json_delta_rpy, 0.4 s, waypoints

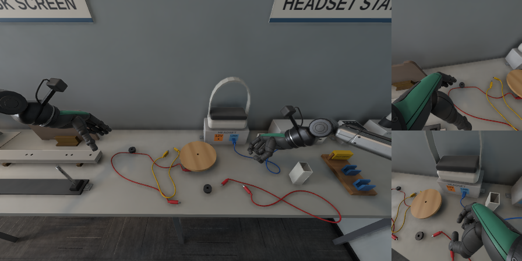R 464 -198 104, -33 62 -71, 92 6 -38, 12, tips 17 28 107, 17 66 108, 6 43 74, -10 40 66, -21 39 60. L 490 319 177, -12 -49 -87, -96 -18 23, 96, tips 15 12 123, 21 -106 124, 4 -106 125, -13 -107 122, -28 -104 102. Base. Head 0 35. Camera 135 0 521, 75 0 -66, 0 -100 0

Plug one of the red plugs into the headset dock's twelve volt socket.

{"right": {"position": {"x": -8.0, "y": 35.2, "z": -23.6}, "rotation": {"roll": 0.9, "pitch": -13.4, "yaw": 22.7}, "thumb": {"thumb_x": 0.0, "thumb_y": -0.1, "thumb_z": 0.1}, "index": {"index_x": -0.6, "index_y": 0.2, "index_z": 0.0}, "middle": {"middle_x": 0.0, "middle_y": 0.0, "middle_z": 0.1}, "ring": {"ring_x": 0.0, "ring_y": 0.0, "ring_z": 0.1}, "little": {"little_x": 0.2, "little_y": 0.1, "little_z": 0.1}}, "left": {"position": {"x": 0.1, "y": 0.0, "z": -0.1}}}
